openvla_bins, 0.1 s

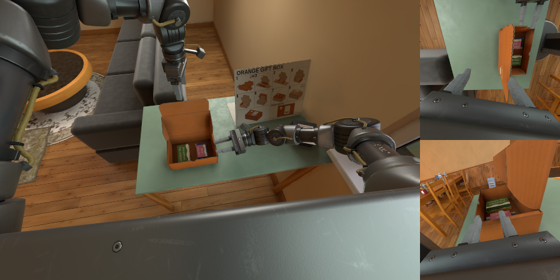R 35 32 708, -96 25 8, -17 -84 52, 39. L -113 -201 593, 0 53 85, -9 84 -53, 83. Base. Head -6 58. Camera 708, 0 -53 -85

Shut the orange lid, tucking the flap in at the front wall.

129 130 131 128 128 128 91 128 130 130 128 128 128 192 128 128 128 128 128
